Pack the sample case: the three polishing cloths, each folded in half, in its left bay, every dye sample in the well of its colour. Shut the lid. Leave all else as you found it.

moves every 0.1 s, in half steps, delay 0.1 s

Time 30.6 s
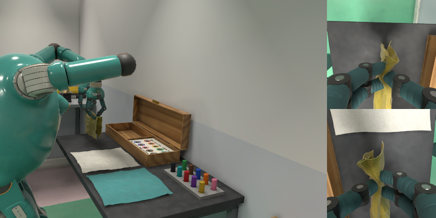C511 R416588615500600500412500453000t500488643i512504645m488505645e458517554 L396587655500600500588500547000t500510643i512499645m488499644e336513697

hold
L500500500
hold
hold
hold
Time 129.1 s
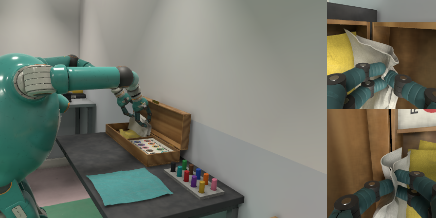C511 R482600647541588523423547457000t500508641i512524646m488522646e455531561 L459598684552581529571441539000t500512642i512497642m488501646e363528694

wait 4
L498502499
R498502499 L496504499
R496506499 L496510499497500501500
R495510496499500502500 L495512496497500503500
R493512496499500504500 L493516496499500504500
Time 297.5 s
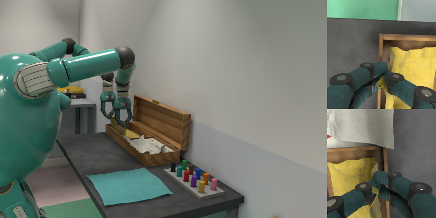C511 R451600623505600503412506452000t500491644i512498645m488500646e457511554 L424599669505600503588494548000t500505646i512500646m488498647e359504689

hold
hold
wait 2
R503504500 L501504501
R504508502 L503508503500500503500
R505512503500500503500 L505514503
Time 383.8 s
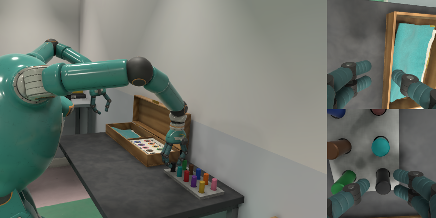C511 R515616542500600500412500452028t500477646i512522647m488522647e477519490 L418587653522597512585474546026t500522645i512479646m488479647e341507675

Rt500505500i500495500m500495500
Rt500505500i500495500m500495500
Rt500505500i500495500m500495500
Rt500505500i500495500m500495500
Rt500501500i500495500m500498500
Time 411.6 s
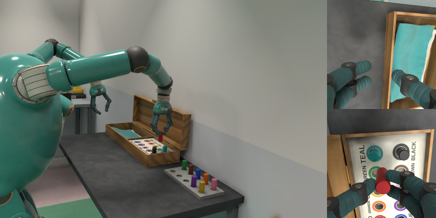C511 R499595585500600500412500452011t500485645i512513647m488513647e472512521 L418587653522597512585474546026t500522645i512479646m488479647e341507675

R471500561
R473502561
R475502559
R475502559
R475500557
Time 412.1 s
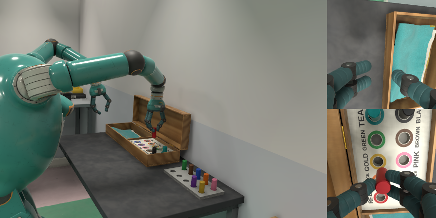C511 R491595602500600500412500452011t500485645i512513647m488513647e466516536 L418587653522597512585474546026t500522645i512479646m488479647e341507675

R475502555
R475512553
R476526551
R483536538
R491538523
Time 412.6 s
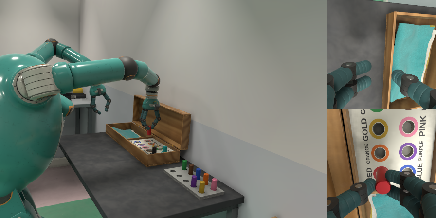C511 R485599616500600500412500452011t500485645i512513647m488513647e458524549 L418587653522597512585474546026t500522645i512479646m488479647e341507675

R497532512
R498524504
hold
R500504500
hold
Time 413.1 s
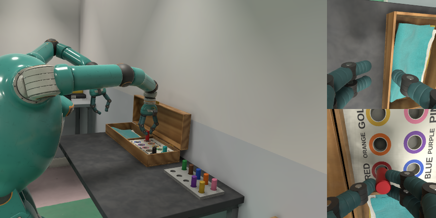C511 R484605618500600500412500452011t500485645i512513647m488513647e457528551 L418587653523597512585474546026t500522645i512479646m488479647e341507675

hold
R502502500
R502506498
R502510498
R502512500
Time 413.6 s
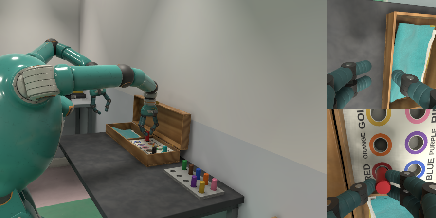C511 R484607618500600500412501452011t500485645i512513647m488513647e457529551 L418587653523597512585474546026t500522645i512479646m488479647e341507675

R500512500
R500512500
R500514500
R500514500
R500512500
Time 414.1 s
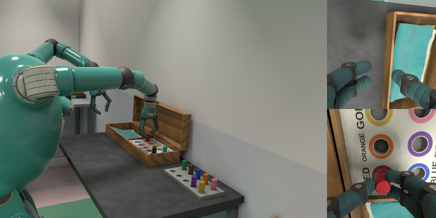C511 R484610618501600500412501452011t500485645i512513647m488513647e456532551 L418587653522597512585474546026t500522645i512479646m488479647e341507675

R500508500
R498504500
hold
Ri500494498
Rt500509497i500493497m500492497
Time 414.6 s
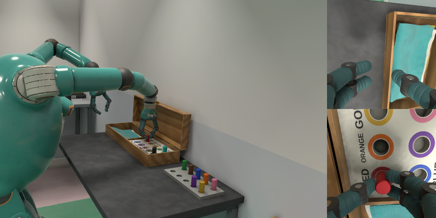C511 R484611618501600500412501452011t500485645i512513646m488513647e456532552 L418587653523597512585474546026t500522645i512479646m488479647e341507675

Rt500507498i500494498m500494498
Rt500502499i500498499m500498499
R500502500t500499500i500501500m500501500
Rt500498500i500503500m500503500
Rt500497500i500504500m500504500
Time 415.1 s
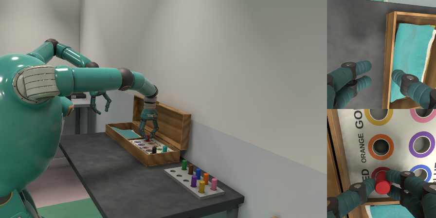C511 R484611618501600500412501452014t500483645i512514646m488514647e456533552 L418587653522597512585474546026t500522645i512479646m488479647e341507675

Rt500496500i500505500m500505500
Rt500494500i500507500m500507500
R500500500t500496500i500505500
hold
hold
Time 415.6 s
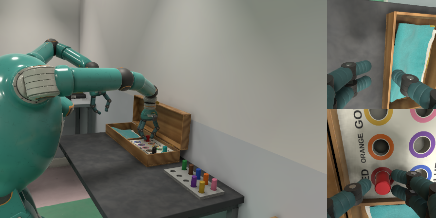C511 R484611618501600500412501452028t500477645i512522646m488522647e456533552 L418587653523597512585474546026t500522645i512479646m488479647e340507675

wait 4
R500490500
R500480500
R503468494
R506462485
R516464466
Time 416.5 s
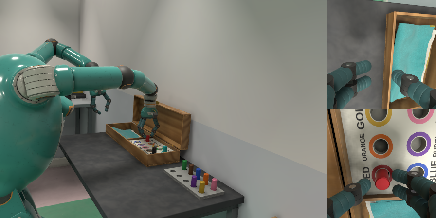C511 R484607617501600500412501452028t500477645i512522646m488522647e458528549 L418587653523597512585474546026t500522645i512479646m488479647e340507675

R522474448e534456452
R529484439e535460446
R530490437
R528494435
R530494433
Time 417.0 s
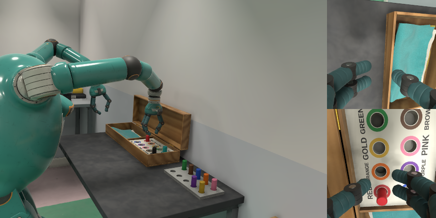C511 R491601603501600500412501452028t500477645i512522646m488522647e467518534 L418587653522597512585474546026t500522645i512479646m488479647e340507675

R532496431
R532496431
R530498431
R533498429
R533498429
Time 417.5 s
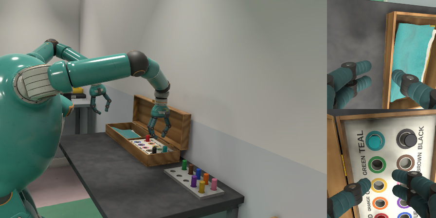C511 R499600584500600500412500452028t500477645i512522646m488522647e473514518 L418587653523597512585474546026t500522645i512479646m488479647e340507675

R533498429
R533500429
R532500431e504490446
R530500431e504490452
R532498431
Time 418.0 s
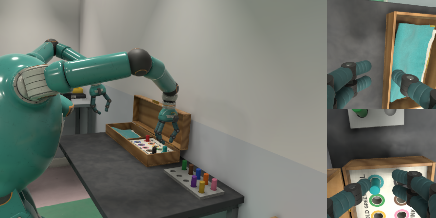C511 R508600565500600500412500452028t500477645i512522646m488522647e475511503 L418587653523597512585474546026t500522645i512479646m488479647e340507675

R532502431
R533502429
R533502429
R533500429
R533502429
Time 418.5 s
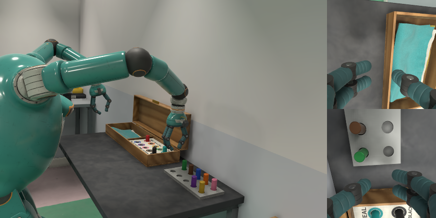C511 R517600546500600500412500452028t500477645i512522646m488522647e476512489 L418587653523597512585474546026t500522645i512479646m488479647e340507675

R533504429
R532504431
R530504433500500498500
R530506433e494502469
R530504435
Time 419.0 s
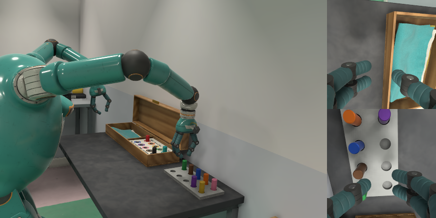C511 R525601527500600500412500452028t500477645i512522646m488522647e475514479 L418587653523597512585474546026t500522645i512479646m488479647e340507675

R527506439
R525514443
R522520454
R516528464
R511528475
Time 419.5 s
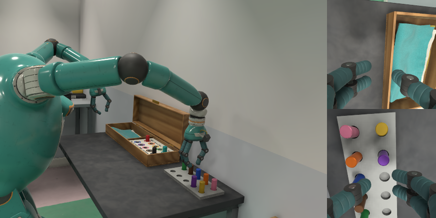C511 R532605512500600500412500452028t500477645i512522646m488522647e474518474 L418587653522597512585474546026t500522645i512479646m488479647e341507675

R508520485
R505510495
hold
hold
hold
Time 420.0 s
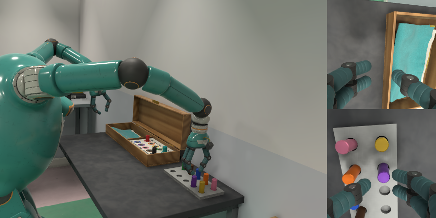C511 R533608509500600500412500452028t500477645i512522646m488522647e474520474 L418587653523597512585474546026t500522645i512479646m488479647e341507675

R500504500
R498508500
R498512502
R498516502
R500518500
R500518498
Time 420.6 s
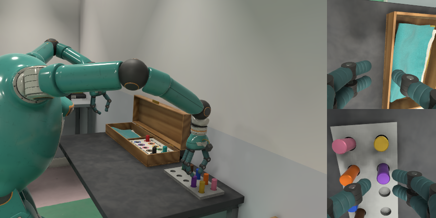C511 R532611510500600500412500452028t500477645i512522646m488522647e475521474 L418587653523597512585474546026t500522645i512479646m488479647e341507675

R500518500
R500518500
R500514500
R500510500
hold
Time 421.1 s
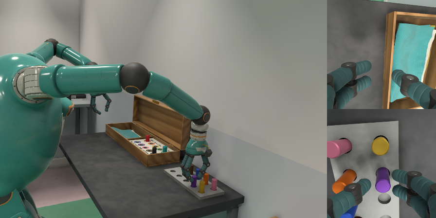C511 R533616509500600500412500452028t500477645i512522646m488522647e475523475 L418587653522597512585474546026t500522645i512479646m488479647e341507675

hold
hold
Rt500505500i500495500m500494500
hold
Rt500505500
Rt500505500i500495500m500494500
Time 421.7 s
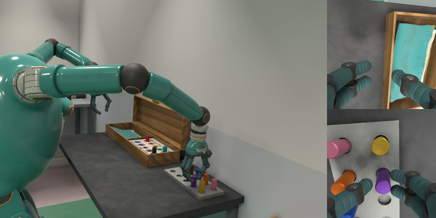C511 R533616509500600500412500452019t500481645i512518646m488517647e475523475 L418587653523597512585474546026t500522645i512479646m488479647e341507675

Rt500505500i500495500m500494500
Rt500505500m500494500
Rt500501500i500499500m500498499
Rt500505498i500497499m500496498
Rt500509496i500494498m500493497
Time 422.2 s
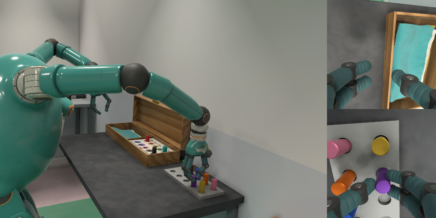C511 R533616509500600500412500452013t500485646i512515647m488514647e475523475 L418587653523597512585474546026t500522645i512479646m488479647e341507675

Rt500512495i500492497m500491496
hold
Ri500492497m500490497
hold
hold
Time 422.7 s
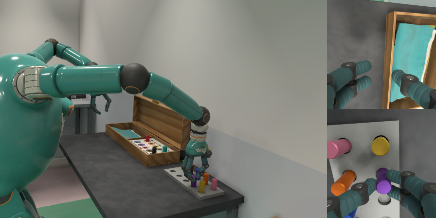C511 R533616509500600500412500452010t500486645i512514646m488513647e475523475 L418587653522597512585474546026t500522645i512479646m488479647e341507675

hold
hold
R500494502
R500488502
R502480500
R500472498
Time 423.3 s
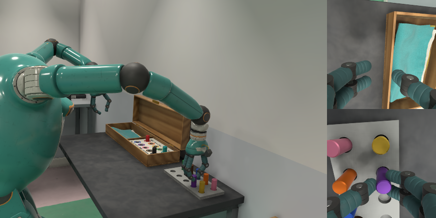C511 R533614510500600500412500452010t500486645i512514646m488513647e475522474 L418587653522597512585474546026t500522645i512479646m488479647e341507675

R500462500
R500456500
R498462502
R498472504
R495470509
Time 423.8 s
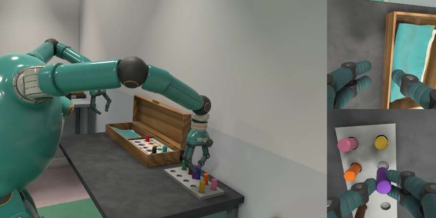C511 R532605510500600500412500452010t500486645i512514646m488513647e474518473 L418587653523597512585474546026t500522645i512479646m488479647e341507675

R490464517e496474503
R480460532
R470462545
R468474553
R467490554
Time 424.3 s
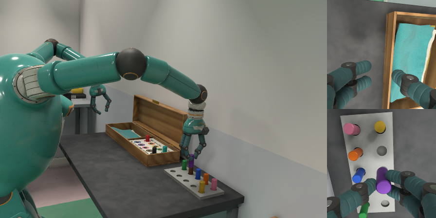C511 R528595518501600500412501452010t500486645i512514646m488513647e473511474 L418587653522597512585474546026t500522645i512479646m488479647e341507675

R465500556500500502500
R465500558
R465500558
R463500558
R463500560
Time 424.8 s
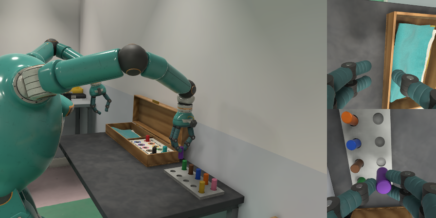C511 R518595533500600500412500452010t500486645i512514646m488513647e474509481 L418587653522597512585474546026t500522645i512479646m488479647e341507675

R462500562e503488539
R462500562
R460500562
R462498562 L500498500
R462500562
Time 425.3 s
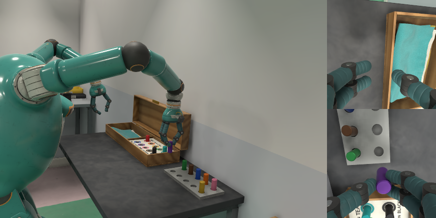C511 R508595550500600500412500452010t500486645i512514646m488513647e474507491 L418587653523597512585474546026t500522645i512479646m488479647e340507675

R462500562
R462500562
R462500562
R463500560
R463500560e492496551
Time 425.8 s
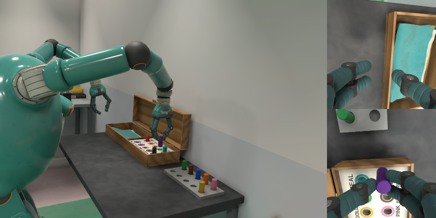C511 R498595567500600500412500452010t500486645i512514646m488513647e474507504 L418587653522597512585474546026t500522645i512479646m488479647e340507675

R463500560e490496553
R465500558e490498551
R465504556
R465500556
R465496554
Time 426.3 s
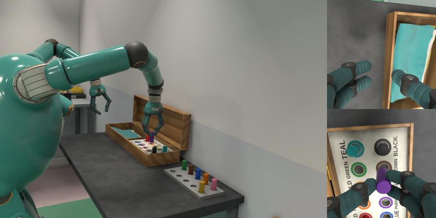C511 R488595583500600500412500452010t500486645i512514646m488513647e471507518 L418587653522597512585474546026t500522645i512479646m488479647e340507675

R468500553
R468504553
R468516551
R470526547
R478534536
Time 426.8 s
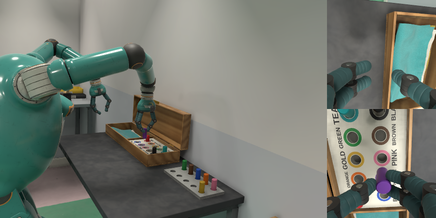C511 R480597597500600500412500452010t500486645i512514646m488513647e467510530 L418587653522597512585474546026t500522645i512479646m488479647e341507675

R487536523
R495534509
R498524504
R500510500
hold
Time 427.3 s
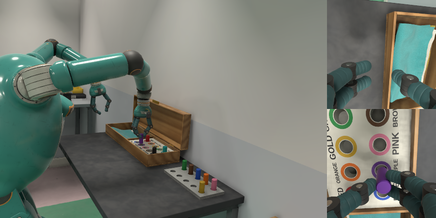C511 R477605601501600500412501452010t500486645i512514646m488513647e467515534 L418587653522597512585474546026t500522645i512479646m488479647e340507675

hold
hold
R502504502
R502508502
R502512502
R500512500
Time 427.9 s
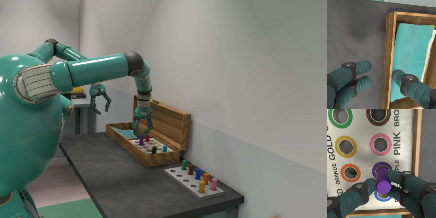C511 R477606602501600500412501452010t500486645i512514646m488513647e467516535 L418587653522597512585474546026t500522645i512479646m488479647e340507675

R500512500
R500512500
R500514500
R500514500
R500510500
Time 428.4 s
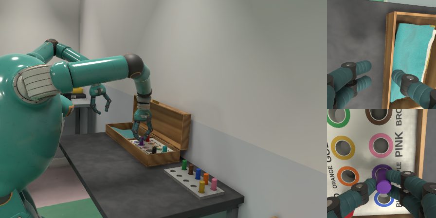C511 R477610602501600500412501452010t500486645i512514646m488513647e467518535 L418587653522597512585474546026t500522645i512479646m488479647e340507675

R500508500
hold
hold
hold
Rt500505498i500496498m500495498
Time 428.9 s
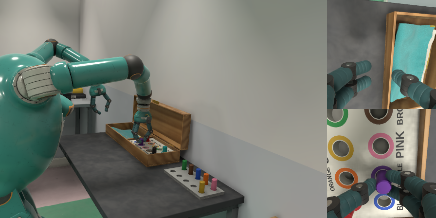C511 R477611602501600501412501452010t500486645i512514646m488513647e467519535 L418587653523597512585474546026t500522645i512479646m488479647e340507675

Rt500501500i500500501m500500501
Rt500499500i500502500m500502500
Rt500498500i500503500m500503500
Rt500496499i500504499m500504499
Rt500492500i500508500m500509500
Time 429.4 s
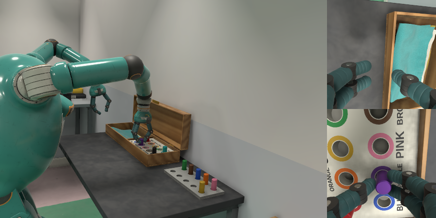C511 R477611602501600500412501452016t500483645i512516646m488516647e467519535 L418587653522597512585474546026t500522645i512479646m488479647e340507675

R500500500i500506500m500507499
Rt500496500i500503500
Rm500501500
hold
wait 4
R500490500
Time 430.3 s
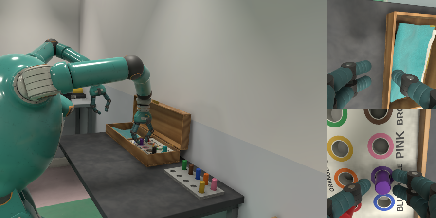C511 R477611602501600500412501452028t500477645i512522646m488522647e467519535 L418587653523597512585474546026t500522645i512479646m488479647e340507675

R500480500
R503468494
R508462485
R520464468
R530474451
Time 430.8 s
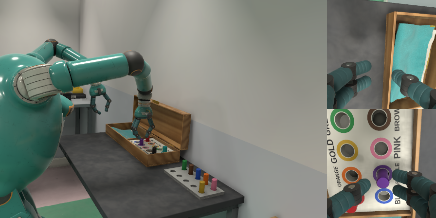C511 R479603598501600501412501452028t500477645i512522646m488522647e468514531 L418587653523597512585474546026t500522645i512479646m488479647e340507675

R535486442e516478452
R537492440
R537494440
R538496438
R538496436
